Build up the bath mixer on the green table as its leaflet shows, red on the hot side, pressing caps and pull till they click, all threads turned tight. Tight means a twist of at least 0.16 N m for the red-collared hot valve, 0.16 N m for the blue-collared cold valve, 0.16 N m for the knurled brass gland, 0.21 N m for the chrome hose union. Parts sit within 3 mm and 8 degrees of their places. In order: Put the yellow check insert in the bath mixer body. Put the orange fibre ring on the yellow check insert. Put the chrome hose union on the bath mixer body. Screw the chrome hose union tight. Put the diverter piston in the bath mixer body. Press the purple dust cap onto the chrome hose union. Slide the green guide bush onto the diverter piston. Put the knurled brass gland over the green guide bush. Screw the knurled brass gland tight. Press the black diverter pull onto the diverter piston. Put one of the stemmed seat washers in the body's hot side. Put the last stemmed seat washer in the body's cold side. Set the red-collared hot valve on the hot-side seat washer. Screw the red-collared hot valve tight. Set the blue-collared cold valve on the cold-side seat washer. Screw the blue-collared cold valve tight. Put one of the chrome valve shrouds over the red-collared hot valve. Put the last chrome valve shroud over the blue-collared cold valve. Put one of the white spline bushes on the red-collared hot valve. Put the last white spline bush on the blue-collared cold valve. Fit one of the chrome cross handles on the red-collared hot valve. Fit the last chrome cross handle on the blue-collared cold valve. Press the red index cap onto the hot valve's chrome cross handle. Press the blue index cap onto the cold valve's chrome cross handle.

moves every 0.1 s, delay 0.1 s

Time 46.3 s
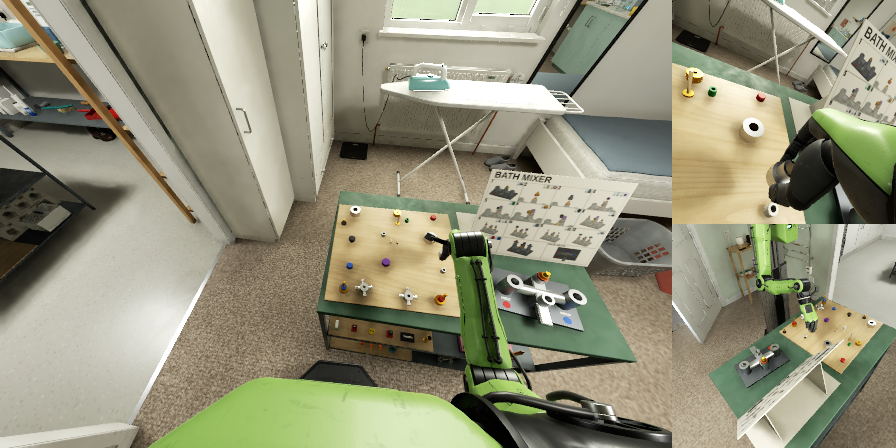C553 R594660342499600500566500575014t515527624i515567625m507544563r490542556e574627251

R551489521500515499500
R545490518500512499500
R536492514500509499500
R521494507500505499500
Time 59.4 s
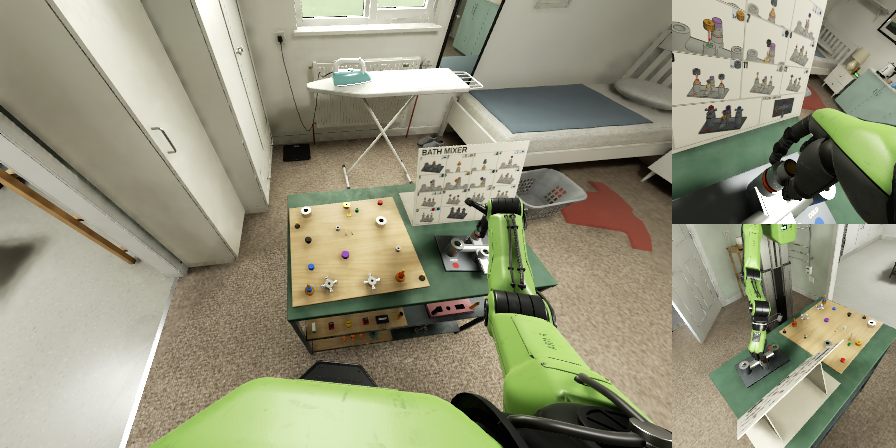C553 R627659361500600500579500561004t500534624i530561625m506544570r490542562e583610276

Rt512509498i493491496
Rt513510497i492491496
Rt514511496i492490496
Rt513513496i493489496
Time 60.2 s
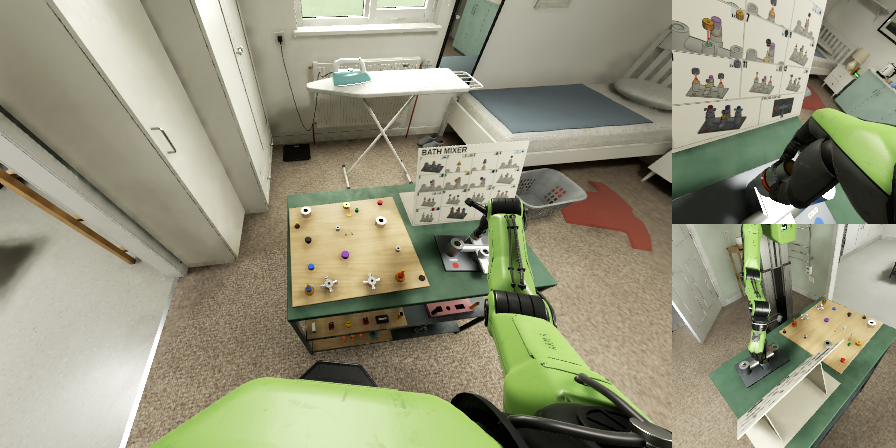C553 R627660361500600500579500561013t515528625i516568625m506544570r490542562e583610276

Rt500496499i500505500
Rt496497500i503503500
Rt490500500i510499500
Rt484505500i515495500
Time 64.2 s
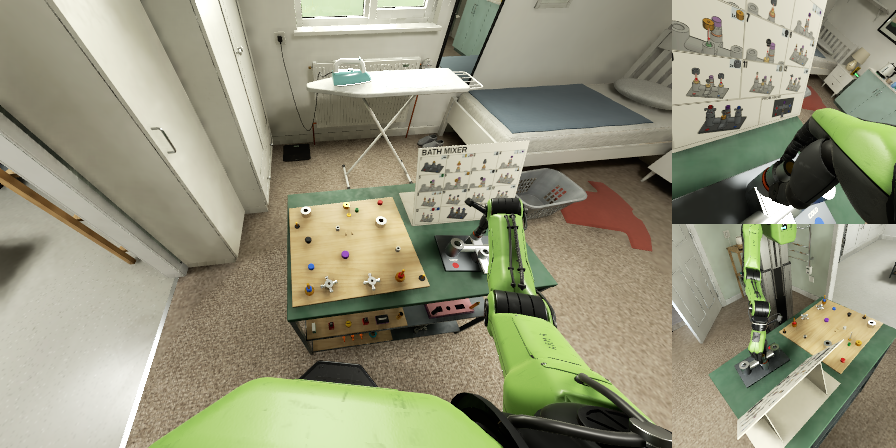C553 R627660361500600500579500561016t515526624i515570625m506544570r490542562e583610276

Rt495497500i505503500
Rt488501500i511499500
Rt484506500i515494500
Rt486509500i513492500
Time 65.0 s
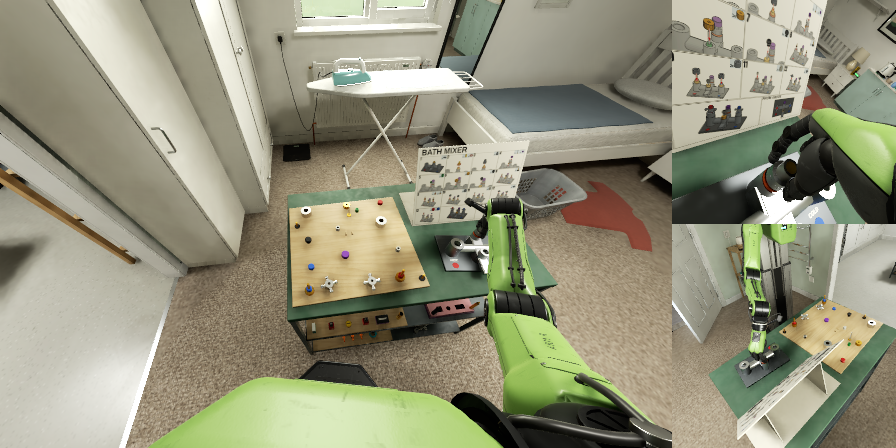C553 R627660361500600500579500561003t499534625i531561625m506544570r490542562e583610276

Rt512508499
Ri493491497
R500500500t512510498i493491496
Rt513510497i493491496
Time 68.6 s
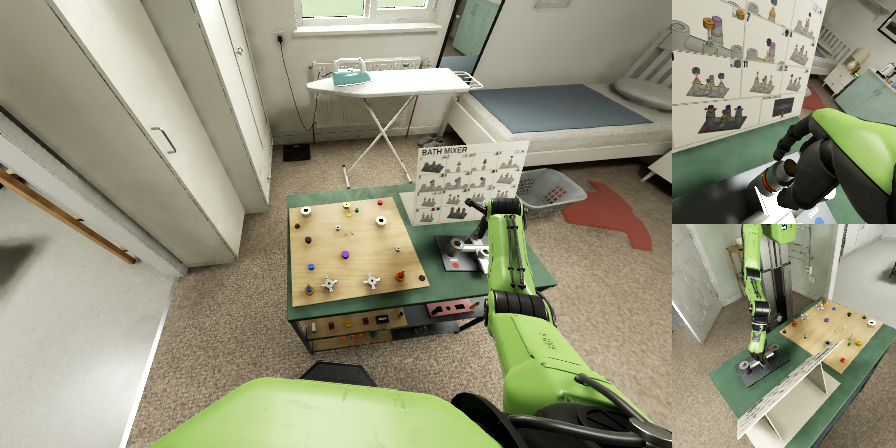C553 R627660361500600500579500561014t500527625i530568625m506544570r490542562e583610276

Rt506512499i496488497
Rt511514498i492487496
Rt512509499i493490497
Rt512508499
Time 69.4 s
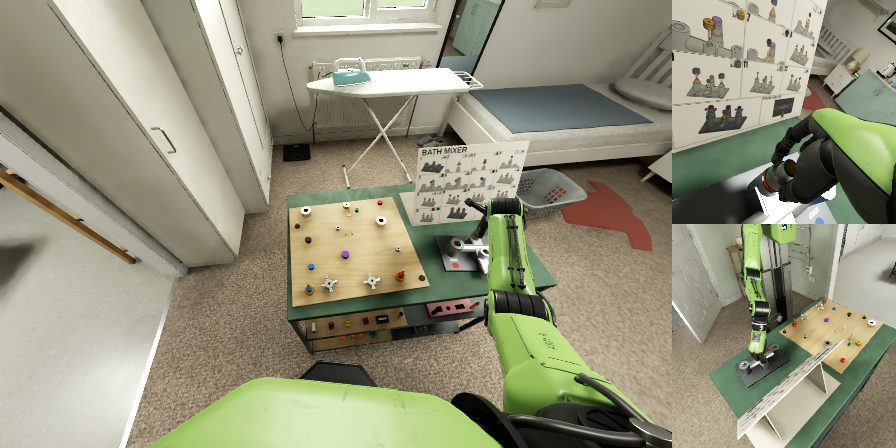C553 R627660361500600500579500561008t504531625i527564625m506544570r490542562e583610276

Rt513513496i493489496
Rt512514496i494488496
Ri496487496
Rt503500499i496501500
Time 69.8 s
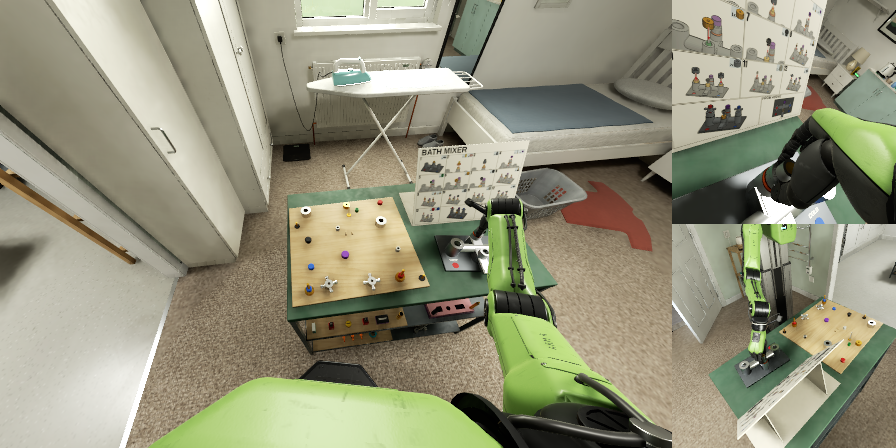C553 R627660361500600500579500561013t513528625i518567625m506544570r490542562e583610276

Rt500497499i498504500
Rt500496499i500505500
Rt496497500i503503500
Rt490500500i510500500
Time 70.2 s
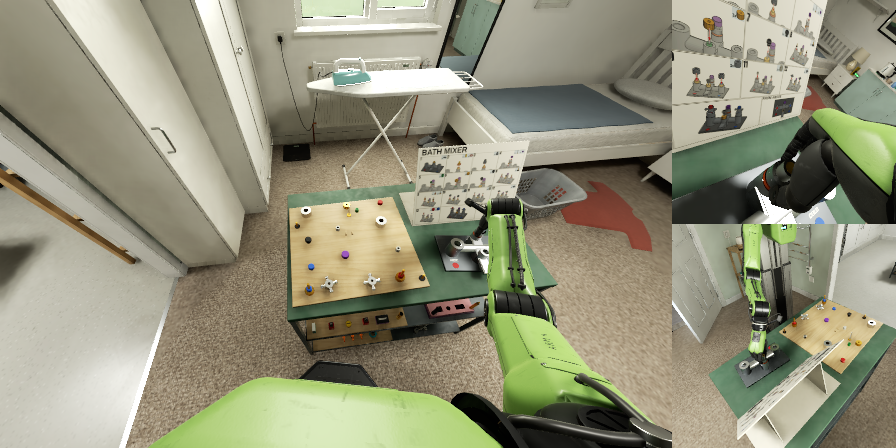C553 R627660361500600500579500561018t514525624i515572625m506544570r490542562e583610276

Rt485505500i515495500
Rt485508500i515492500
Rt492509500i507491499
Rt502512500i499489499
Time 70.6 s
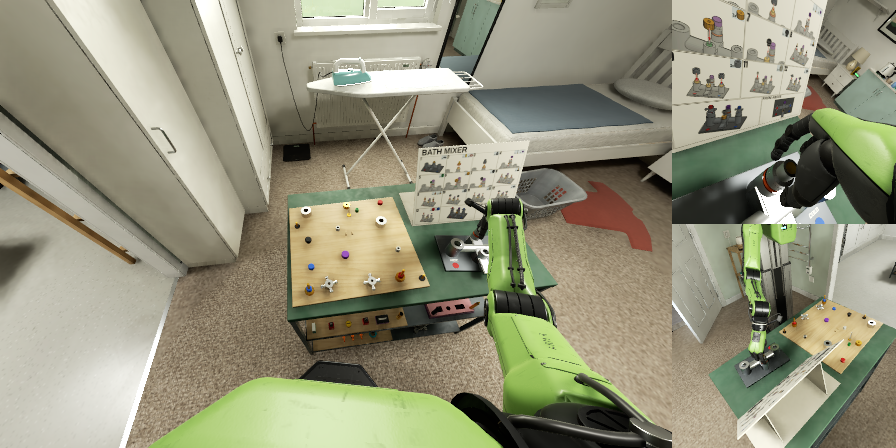C553 R627660361500600500579500561012t498529624i532566625m506544570r490542562e583610276

Rt510514499i493487497
Rt511513498i492487496
Rt512508499i494491497
Rt512508499i494491497
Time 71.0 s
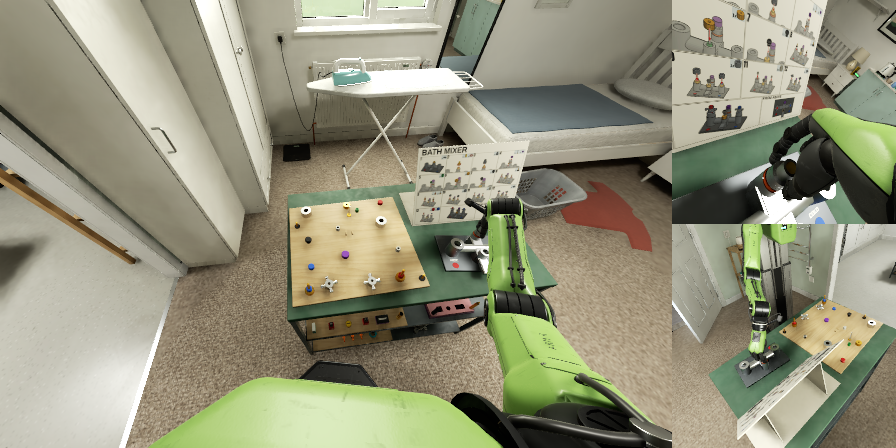C553 R627660361500600500579500561003t499535624i529561625m506544570r490542562e583610276

Rt513508498i493491496
Rt513510498i493491496
Rt514511497i493490496
Rt513512496i493489496
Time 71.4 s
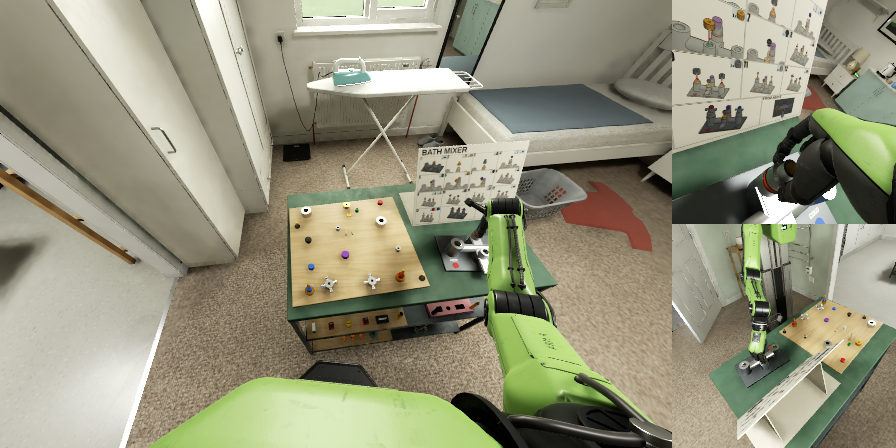C553 R627660361500600500579500562009t505530625i525565625m506544570r490542562e583610276

Rt512514496i494488496
Rt510515495i495487496
Rt508515495
Rt502498499i498503500
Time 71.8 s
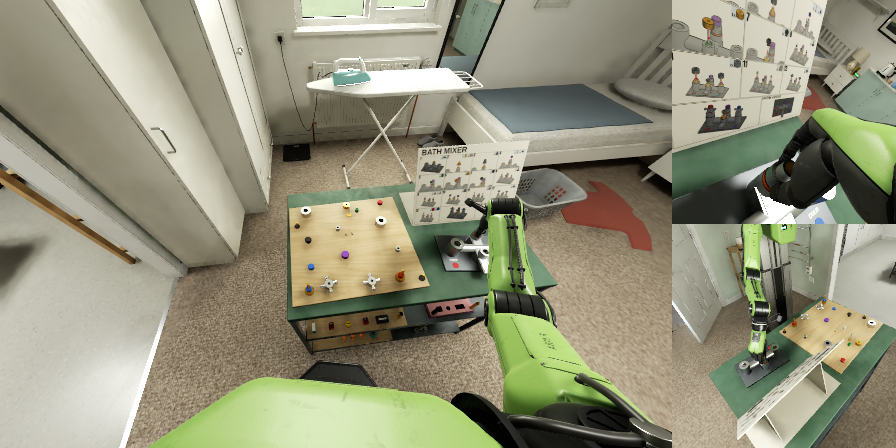C553 R627660361500600500579500561013t514528625i516567625m506544570r490542562e583610276

Rt500495500i500505500
Rt497496500i502505500
R499500500t491499500i507502500
Rt486503500i513497500
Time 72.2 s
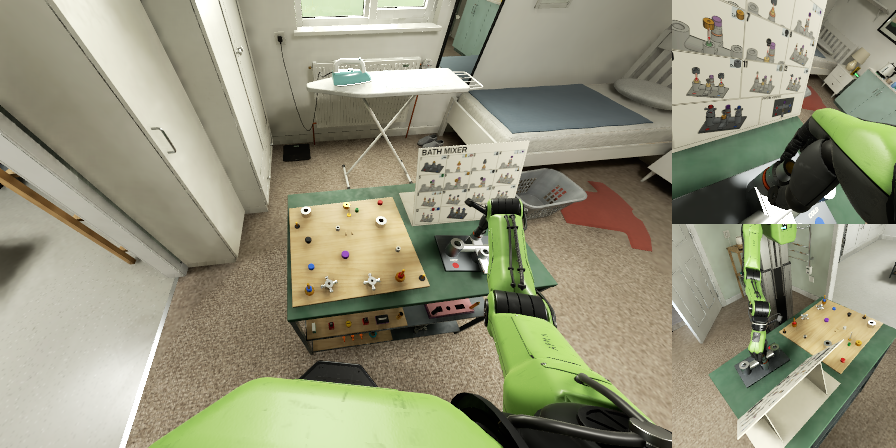C553 R627660361500600500579500561019t514524624i516572625m506544570r490542562e583610276

Rt484507500i515492500
Rt489509500i510491500
Rt498511500i502490499
Rt507513499i495488497
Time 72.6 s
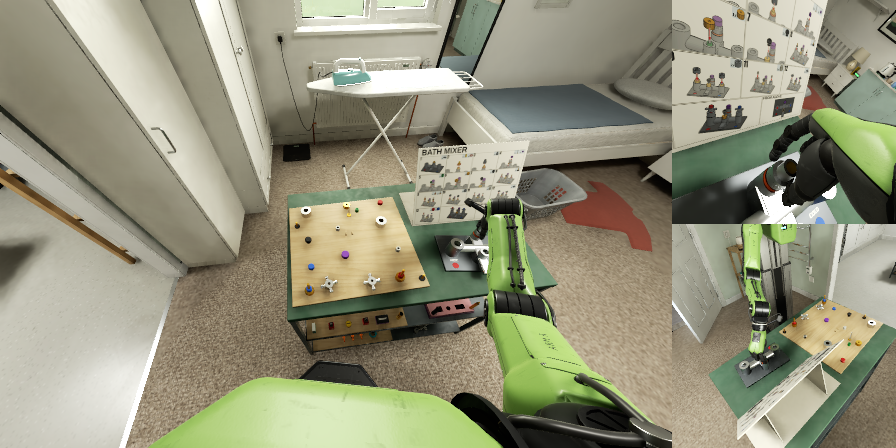C553 R627660361500600500579500561006t497532625i532563625m506544570r490542562e583610276

Rt511514498i492487496
Rt513509499i494490497
Rt512508499i494491497
Rt513508499i494491497
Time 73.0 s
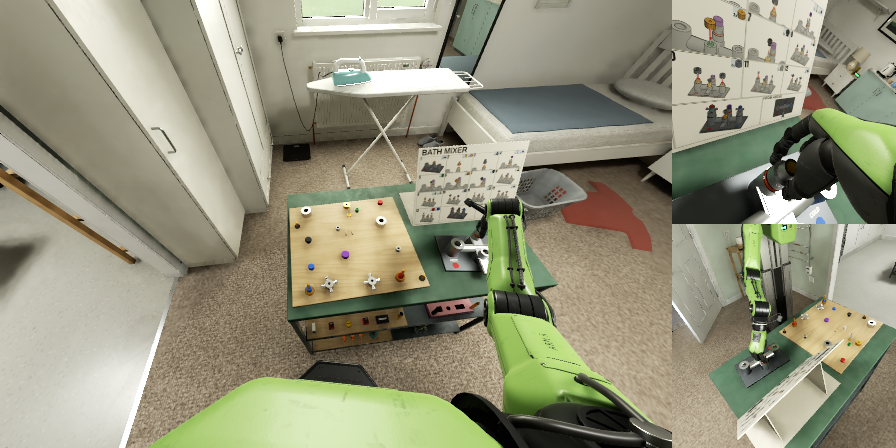C553 R627660361500600500579500561005t501533625i529562625m506544570r490542562e583610276

Rt513509498i493491496
Rt513510497i493490496
Rt513512496i493490496
Rt512513496i493489496
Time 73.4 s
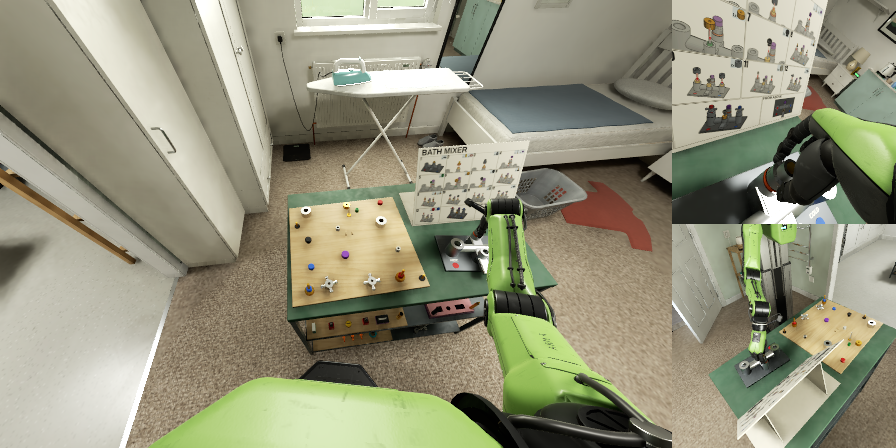C553 R627660361500600500579500562010t506529625i524565625m506544570r490542562e583610276

Rt511514496
Rt509515496i496487496
Rt502499499i497501499
Rt501496499i499504500
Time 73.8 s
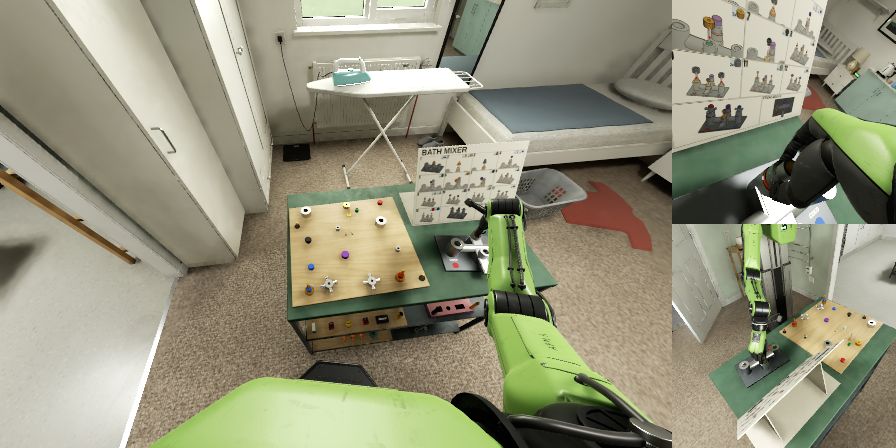C553 R627660361500600500579500562013t515528625i515568625m506544570r490542562e583610276

Rt499495499i500504500
Rt495497500i505502500
R500500500t488501500i511499500
Rt484506500i516494500
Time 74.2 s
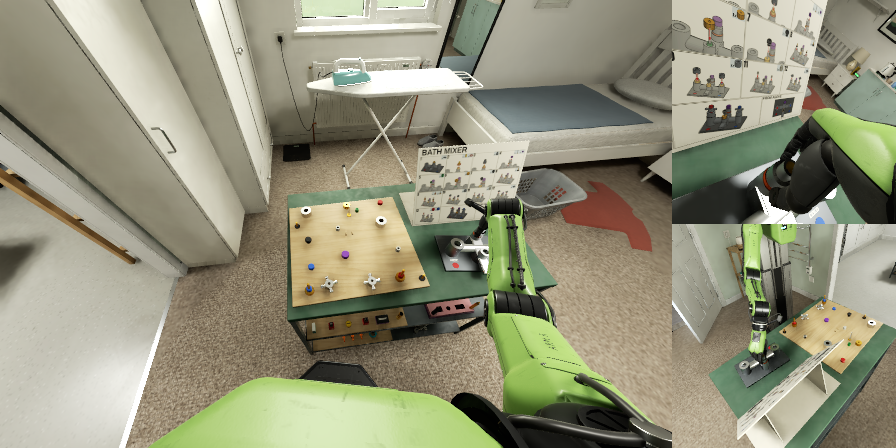C553 R627660361500600500579500561020t512523624i518572625m506544570r490542562e583610276

Rt486509500i514492500
Rt494510500i505491499
Rt504512499i497489498
Rt510514499i492487497
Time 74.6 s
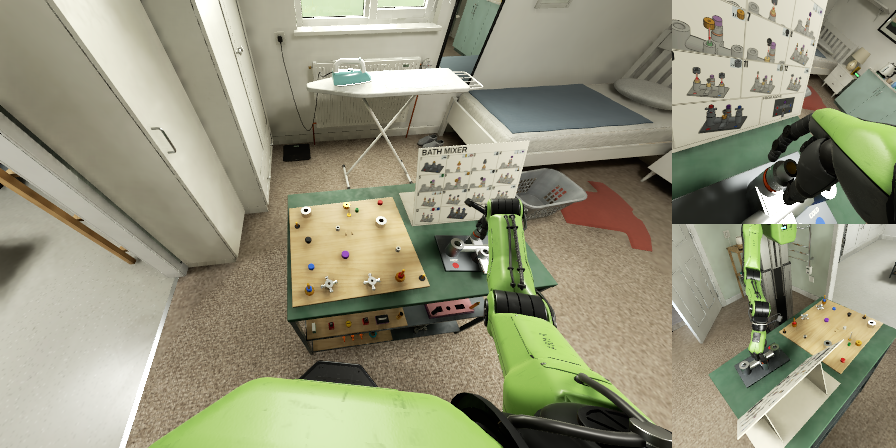C553 R627660361500600500579500561006t497533625i532563625m506544570r490542562e583610276

Rt513509500
Ri494491497
Rt512509499i494491497
Rt512509498i493491496
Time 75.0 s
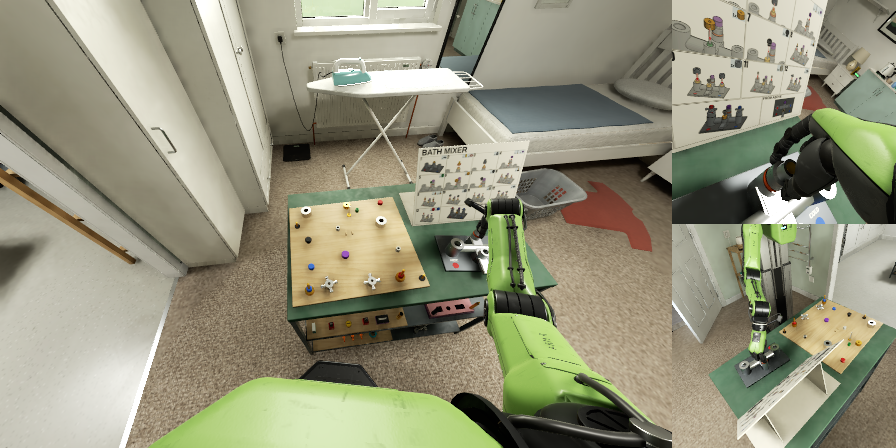C553 R627660362500600500579500561005t501533625i529562625m506544570r490542562e583610276

Rt513510497i493491496
Rt513511496i493490496
Rt513513496i493489496
Rt512514496i494488496
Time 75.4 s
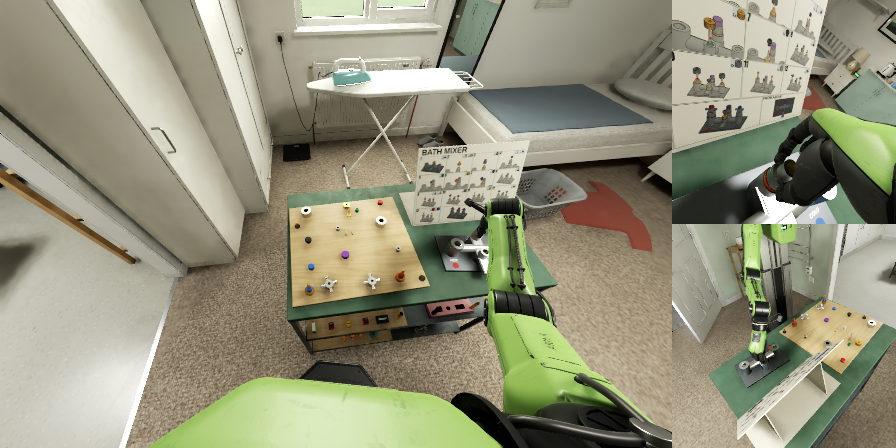C553 R627660361500600500579500562012t509528625i521566625m506544570r490542562e583610276

Rt510515495i496487496
Rt503500499i497501500
Rt501497499i499503500
Rt500496500i499505500
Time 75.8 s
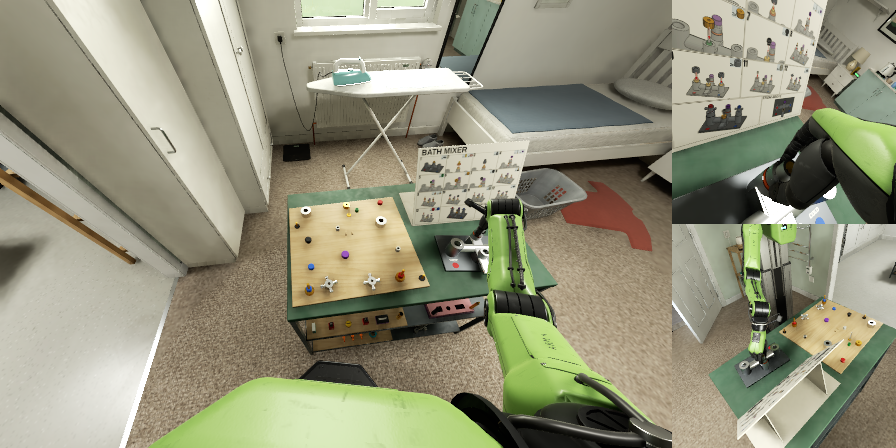C553 R627660361500600500579500562015t515527625i516569625m506544570r490542562e583610276

Rt497497500i502503500
Rt491499500i508500500
Rt485504500i514496500
Rt484508500i515492500
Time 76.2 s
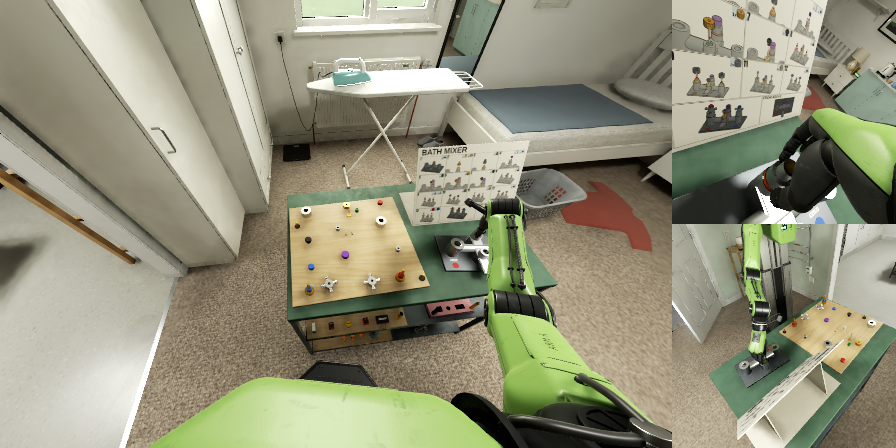C553 R627660361500600500579500561019t509524625i521572625m506544570r490542562e583610276

Rt490509500i509492500
Rt501511499i501490498
Rt509514499i494487497
Rt511514498i492487496
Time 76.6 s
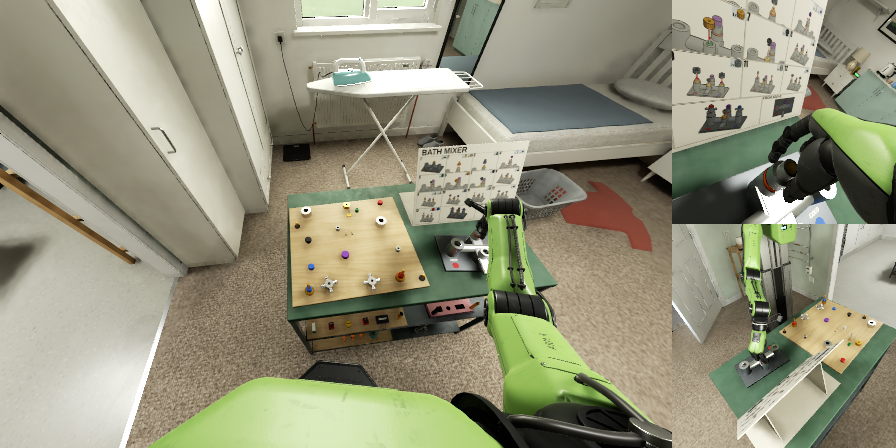C553 R627660361500600500579500561004t498534625i531561625m506544570r490542562e583610276

Rt512508499i494490497
Rt512508499i494491497
Rt513508499i494491497
Rt513509498i493491496
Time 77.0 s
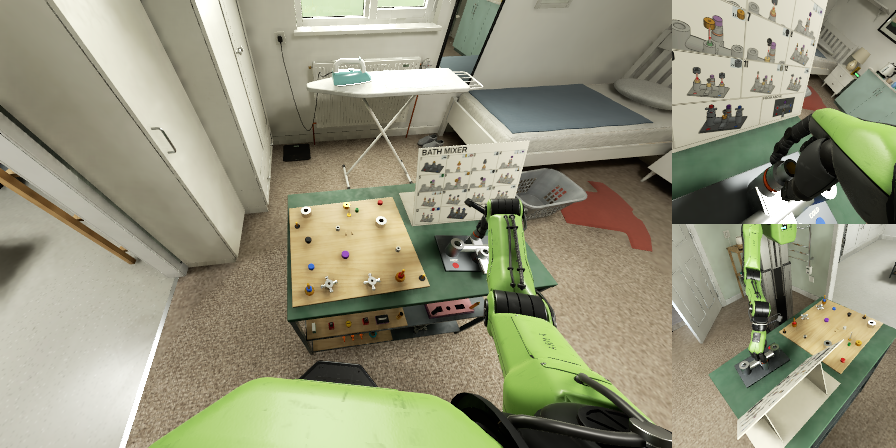C553 R627660361500600500579500561005t501533625i529562625m506544570r490542562e583610276

Rt513511497i492491496
Rt513512496i492490495
Rt513513496
Ri495487496
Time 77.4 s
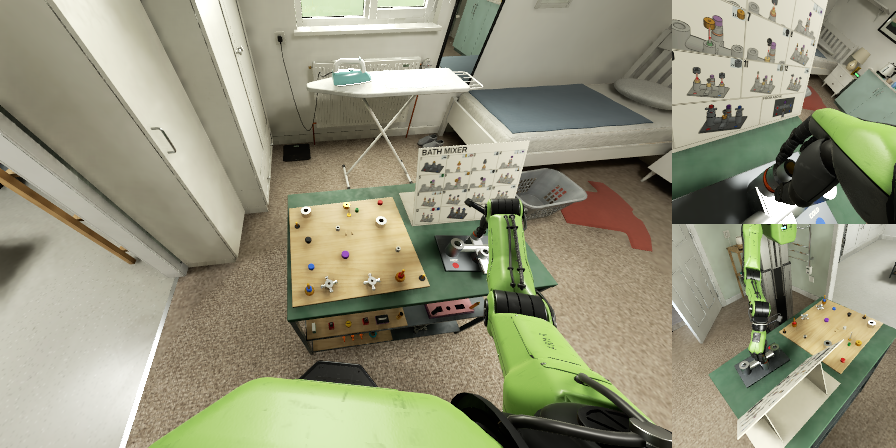C553 R627660361500600500579500562012t509529625i520567625m506544570r490542562e583610276

Rt509515495
Rt502499499i497502500
Rt500495499i500504500
Rt498495500i501504500
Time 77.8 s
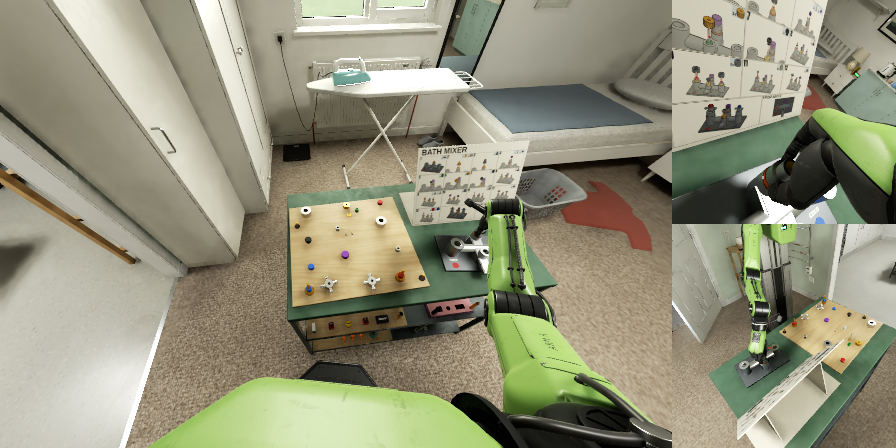C553 R627660361500600500579500562015t516527624i515569625m507544570r490542562e583610276

Rt493498500i506502500
Rt487502500i513498500
Rt484507500i516494500
Rt487509500i512492500
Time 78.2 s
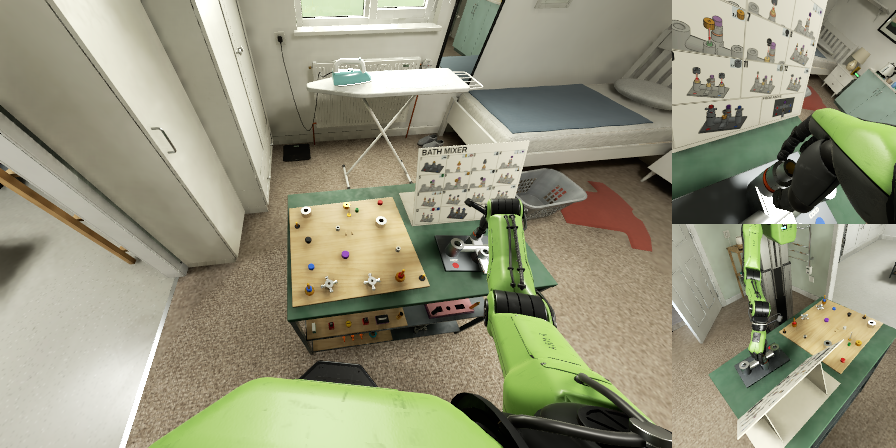C553 R627660361500600500579500561018t506525624i524571625m506544570r490542562e583610276

Rt496510500i504491499
Rt506513499i496488498
Rt511514498i492486496
Rt512509499i493490497
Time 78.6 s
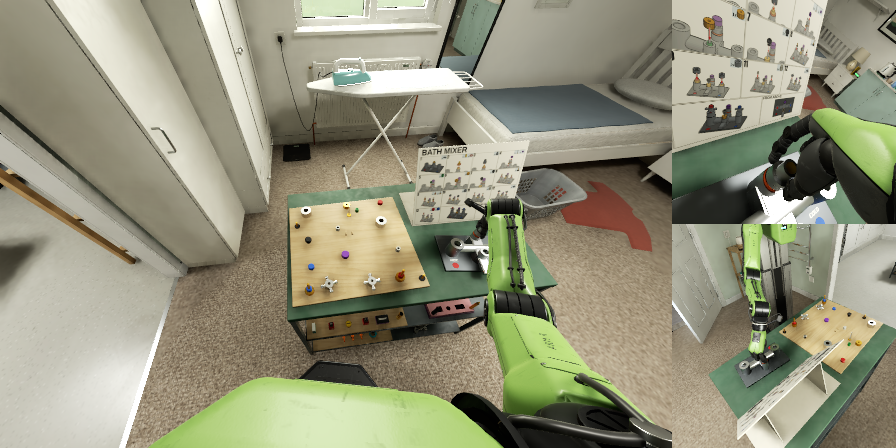C553 R627660361500600500579500561003t499535624i531561625m506544570r490542562e583610276

R500500500t512508499i494491497
Rt512508499i494491497
Rt513510498i494491496
Rt513510497i493491496
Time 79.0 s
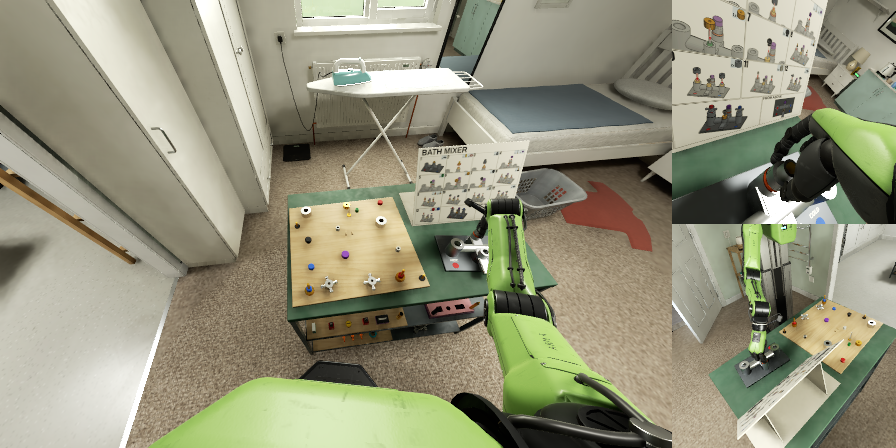C553 R627660362500600500579500562006t502532625i528562625m506544570r490542562e583610276

Rt513511497i492490496
Rt513513496i493489496
Rt511514496i494488496
Rt510515495
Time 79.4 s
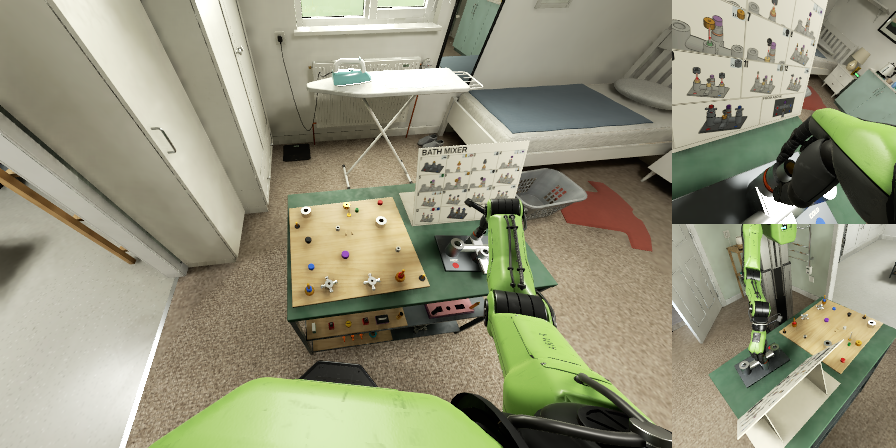C553 R627660361500600500579500562012t511528625i519567625m506544570r490542562e583610276

Rt503500499i497501500
Rt500497499i498504500
Rt499495500i499505500
Rt496497500i503503500
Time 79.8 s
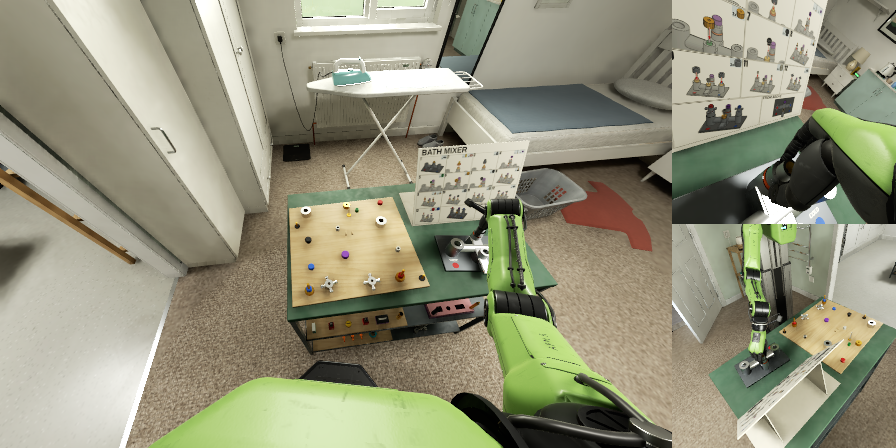C553 R627660361500600500579500562016t515526624i515570625m506544570r490542562e583610276

R500500500t490500500i510499500
Rt484505500i515495500
Rt485508500i515492500
Rt492509500i507491500
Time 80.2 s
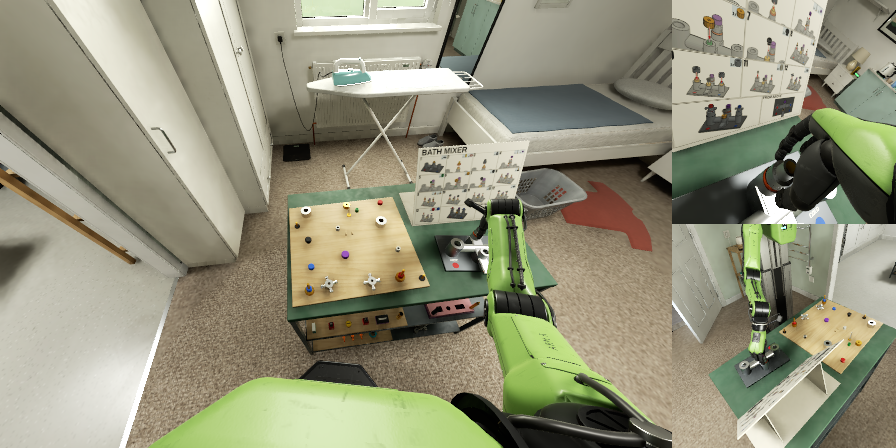C553 R627660361500600500579500561016t502526625i527569625m506544570r490542562e583610276

Rt503512499i499489498
Rt510514499i493487497
Rt511513498i493487496
Rt512508499i494490497
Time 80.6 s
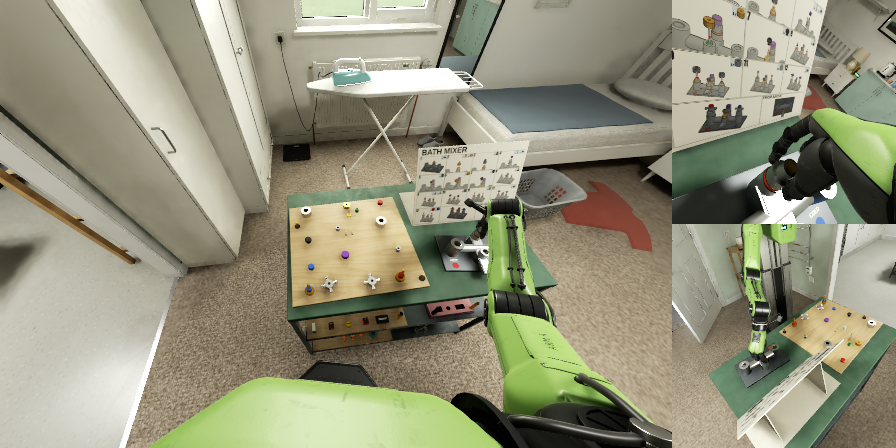C553 R627660361500600500579500561003t499535625i530561625m506544570r490542562e583610276

Rt512508499i494491497
Rt513508498i493491496
Rt513510498i492491496
Rt513511497i492490496
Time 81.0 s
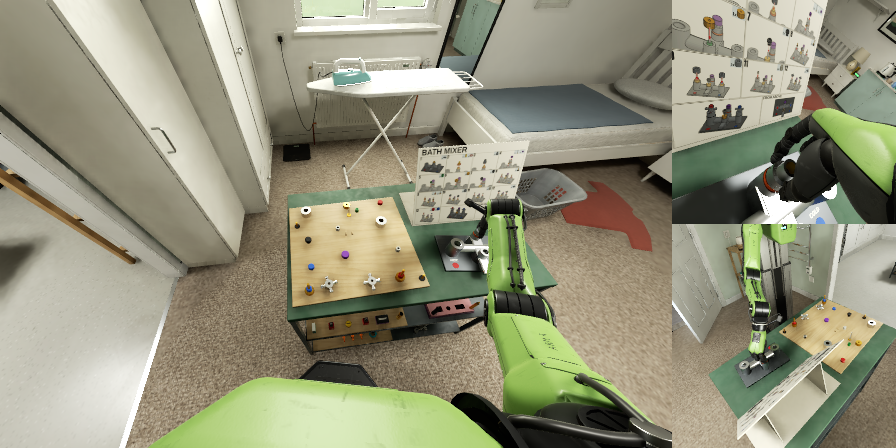C553 R627660361500600500579500562007t503531625i527563625m506544570r490542562e583610276

Rt513512496i493489496
Rt512514496i494488496
Rt511514496i495487496
hold
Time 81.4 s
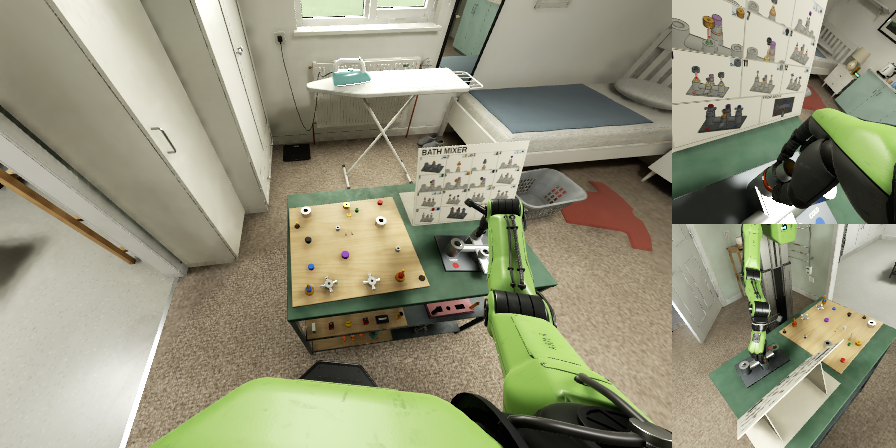C553 R627660361500600500579500562013t513528625i517567625m506544570r490542562e583610276

Rt502498499i498503500
Rt500495499i500505500
Rt497496499i502505499
Rt491498500i507502500
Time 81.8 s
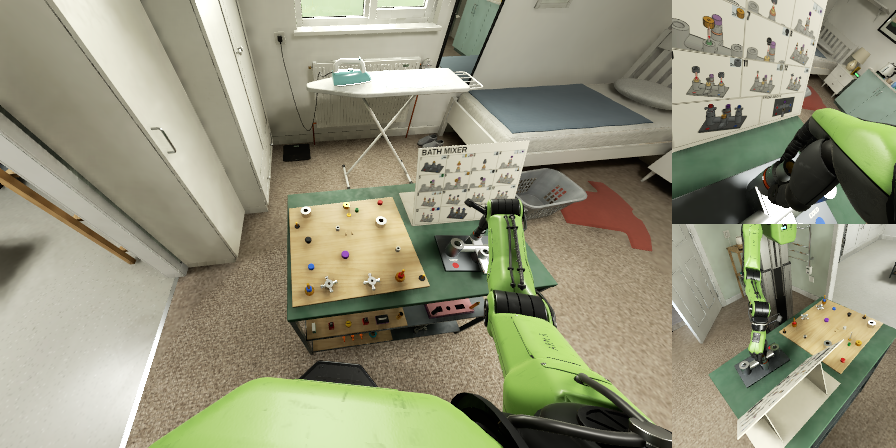C553 R627660361500600500579500561018t515525624i515571625m507544570r490542562e583610276

Rt486503500i513497500
Rt484508500i515492500
Rt489509500i510491500
Rt498511500i502490499
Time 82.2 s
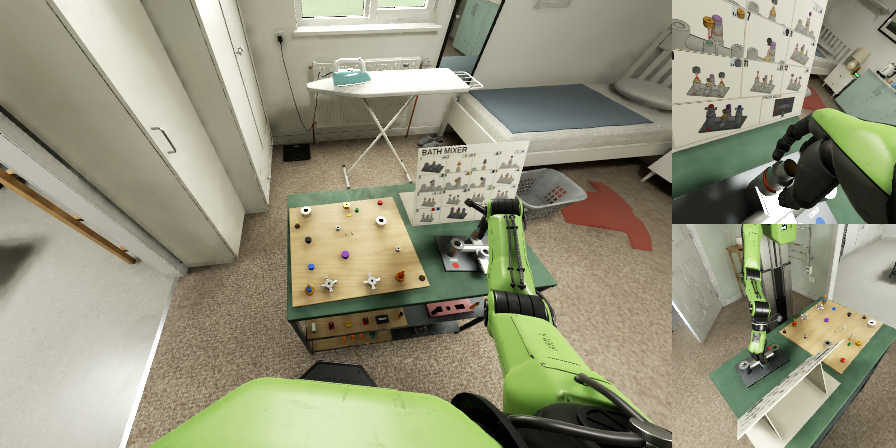C553 R627660361500600500579500561013t499528625i530567625m506544570r490542562e583610276

Rt507513499i495488497
Rt512514498i493487496
Rt513508499i494490497
Ri494491497
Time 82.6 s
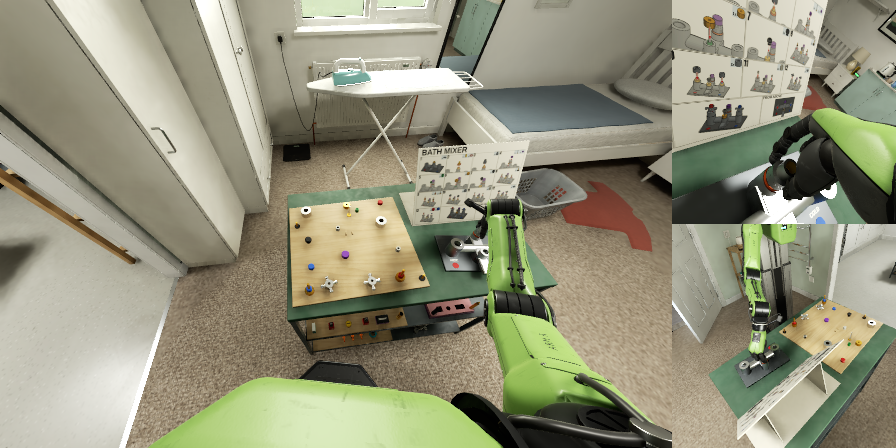C553 R627660361500600500579500561003t499535624i530561625m506544570r490542562e583610276

Rt512508499i493491497
Rt513509498i493491496
Rt513511497i493491496
Rt513512496i493490496
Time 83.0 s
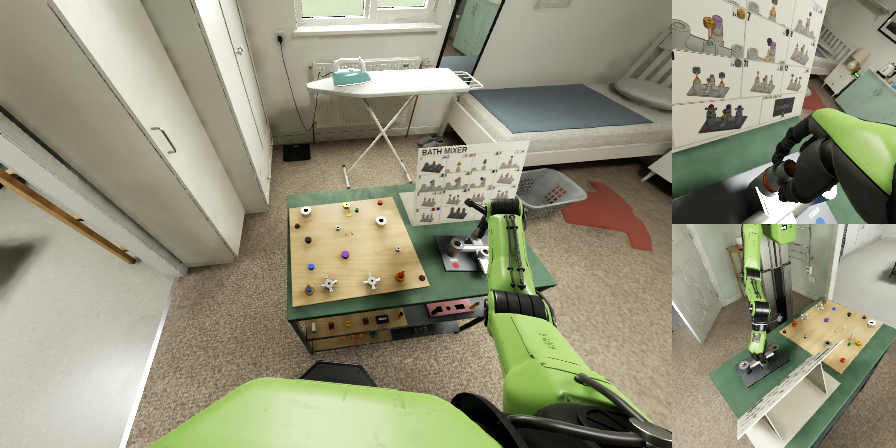C553 R627660361500600500579500562009t504530625i526564625m506544570r490542562e583610276

Rt513513496i493489496
Ri494487496
Rt509515495i496487496
Rt502499499i497501500
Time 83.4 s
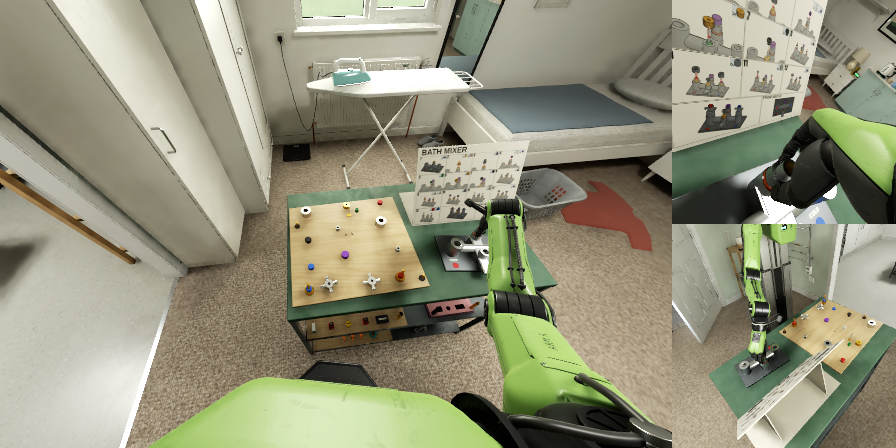C553 R627660361500600500579500562013t513528625i517567625m506544570r490542562e583610276

Rt500496499i499504500
Rt499495500i501505500
Rt495497500i505503500
Rt488501500i511499500
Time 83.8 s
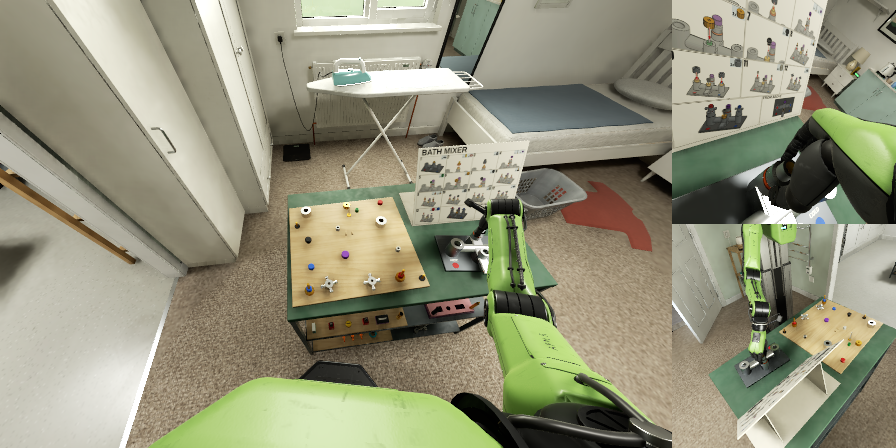C553 R627660361500600500579500561020t513524624i516572625m506544570r490542562e583610276

Rt484506500i515494500
Rt486509500i514492500
Rt495510500i506491499
Rt504512499i497489498
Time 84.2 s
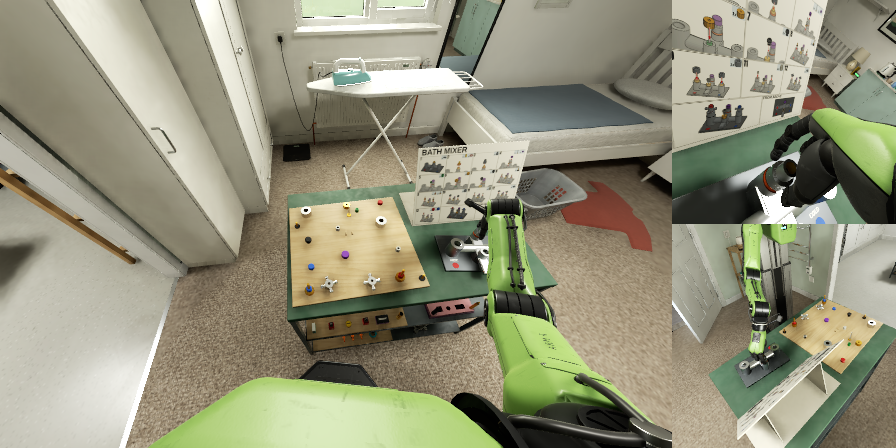C553 R627660361500600500579500561011t497529625i532566625m506544570r490542562e583610276

Rt511514499i493486497
Rt512509500i493490498
R500500500t512508499i494491497
Rt512509499
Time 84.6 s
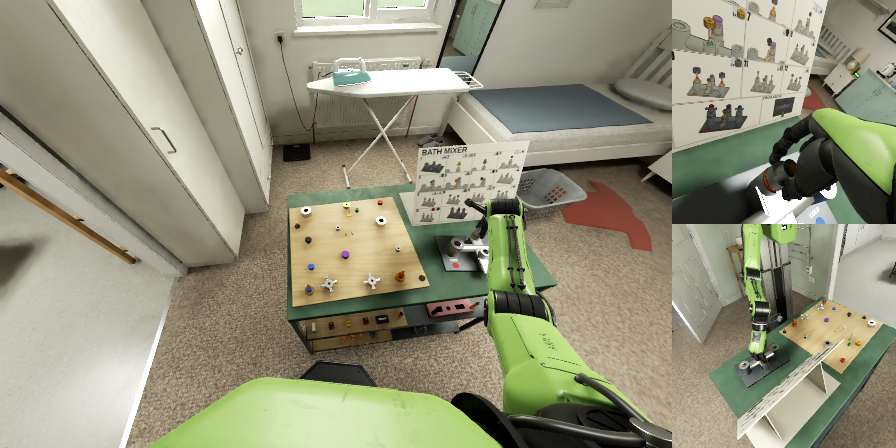C553 R627660361500600500579500561004t500534625i530561625m506544570r490542562e583610276

Rt512509498i494491496
Rt512510497i494491496
Rt512511497i493490496
Rt512512497i494490496
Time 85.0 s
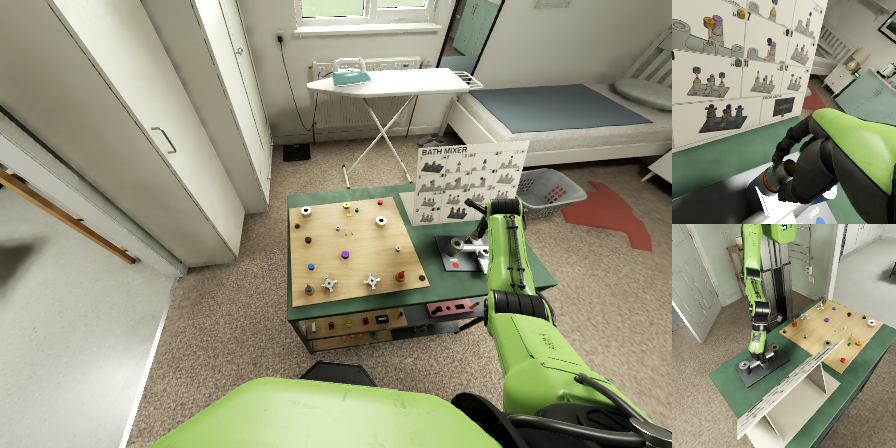C553 R627660361500600500579500562009t505530625i526564625m506544570r490542562e583610276

Rt511513496i494489496
Rt510514496i495488496
Rt502500499i496501500
Rt500497500i499503500
